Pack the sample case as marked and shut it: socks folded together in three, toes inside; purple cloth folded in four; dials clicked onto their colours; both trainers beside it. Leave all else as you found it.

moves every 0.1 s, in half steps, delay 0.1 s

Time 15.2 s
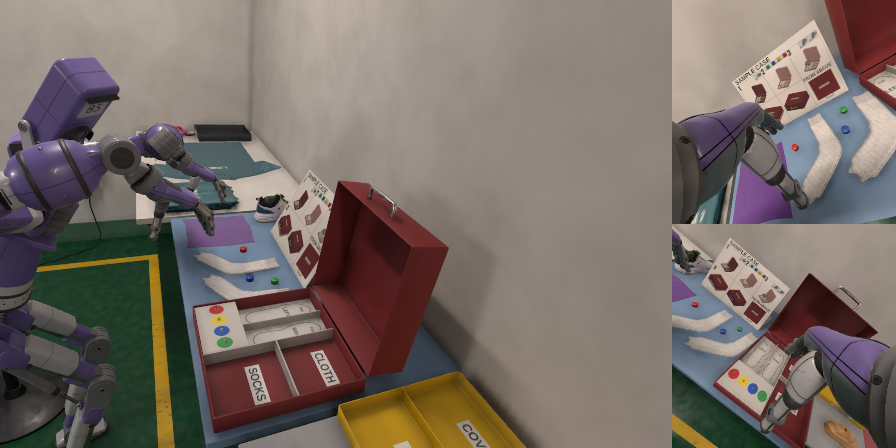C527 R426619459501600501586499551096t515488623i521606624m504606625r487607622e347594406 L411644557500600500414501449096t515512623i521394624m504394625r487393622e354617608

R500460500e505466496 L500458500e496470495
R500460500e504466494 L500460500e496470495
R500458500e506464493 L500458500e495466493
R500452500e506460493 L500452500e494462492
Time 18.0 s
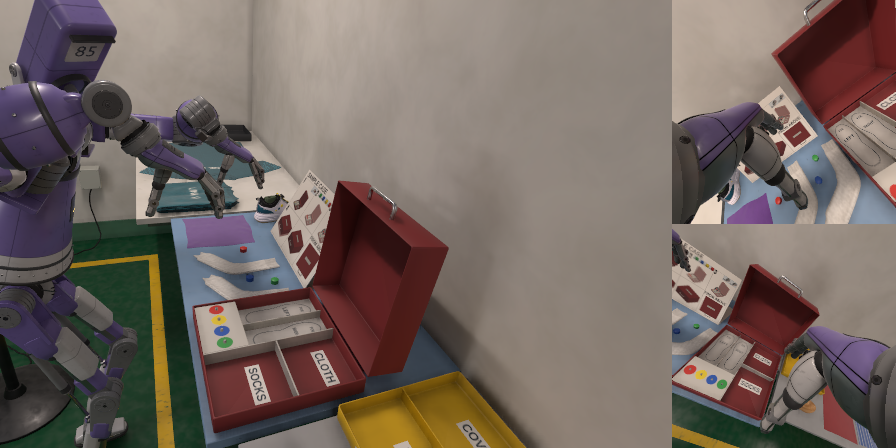C527 R441592426500600500595500532096t515488623i521606624m504606625r487607622e355568386 L447617525499600500405499468096t515512623i521394624m504394625r487393622e392597582

hold
hold
hold
hold
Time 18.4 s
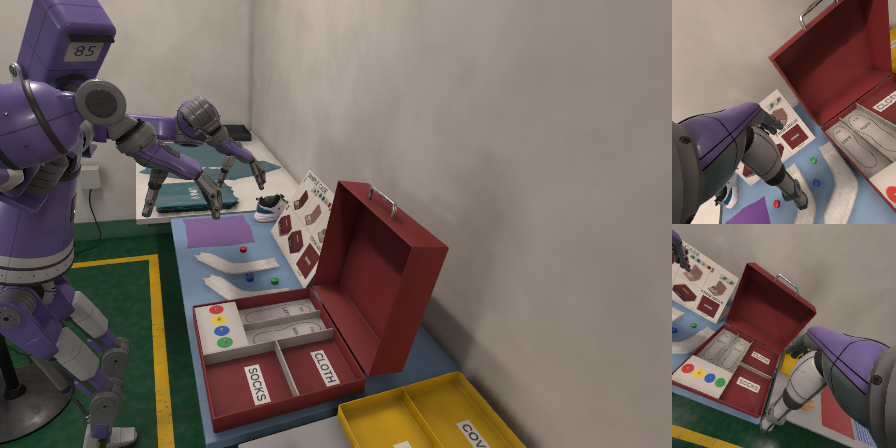C527 R439591425500600500595500531096t515488623i521606624m504606625r487607622e355568385 L446617524500600500405500469096t515512623i521394624m504394625r487393622e395597580

hold
hold
L498498501
hold
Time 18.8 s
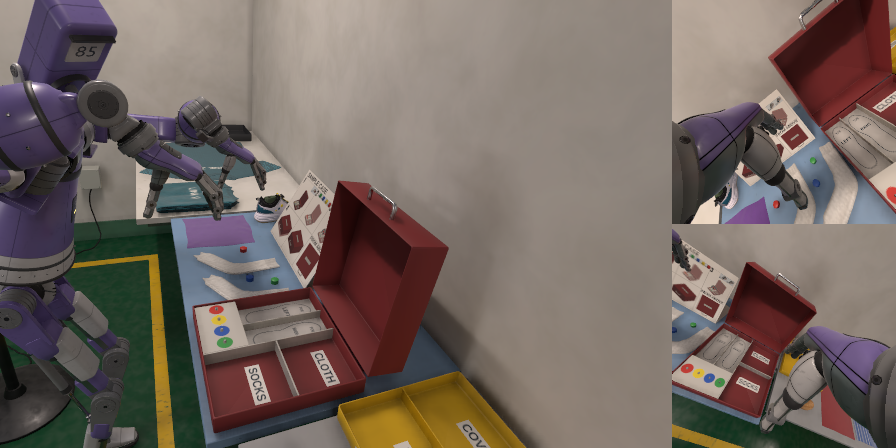C527 R440591425500600500595500531096t515488623i521606624m504606625r487607622e355568385 L447617524500600500405500469096t515512623i521394624m504394625r487393622e395597580

hold
hold
Lr500502500
Li501500500m501500500r500525500
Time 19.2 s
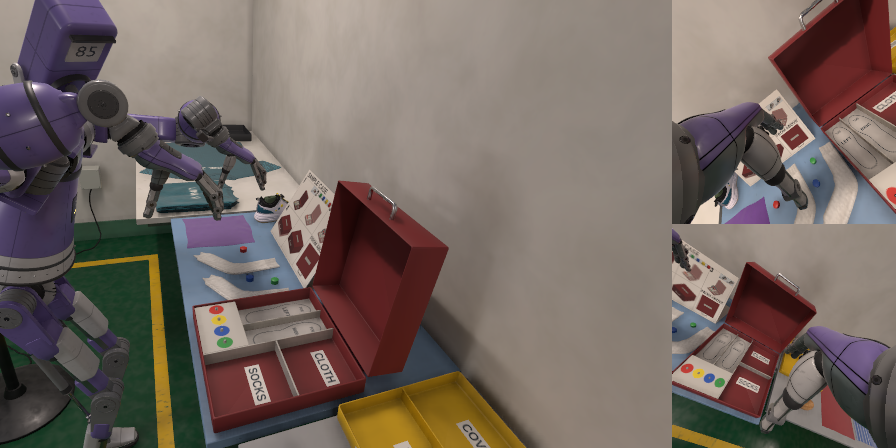C527 R440591425500600500595500531096t515488623i521606624m504606625r487607622e355568385 L447617524500600500405500469096t515512623i521394624m504394625r488394622e395597580

Li502500500m502500500r501555484
Li502500500r502558459
Lr502535447
Lr501509466
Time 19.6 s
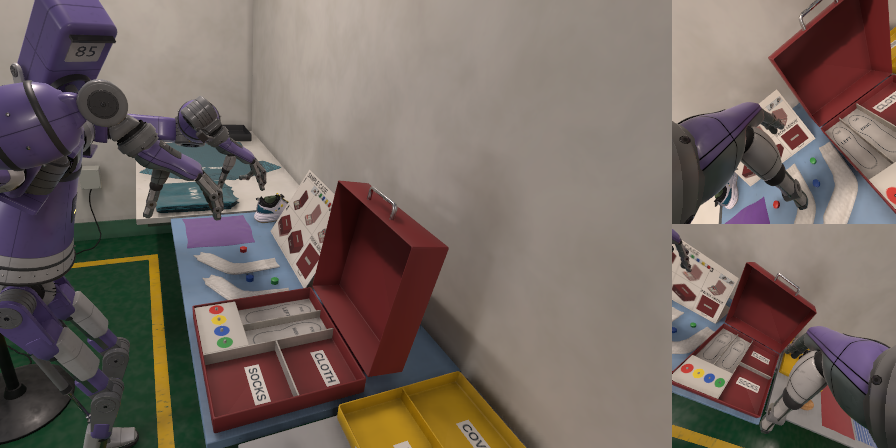C527 R440591425500600500595500531096t515488623i521606624m504606625r487607622e355568385 L447617524500600500405500469096t515512623i523394624m506394625r489459581e395597580

Lr501501486
Lr501501496
hold
Rr500498500
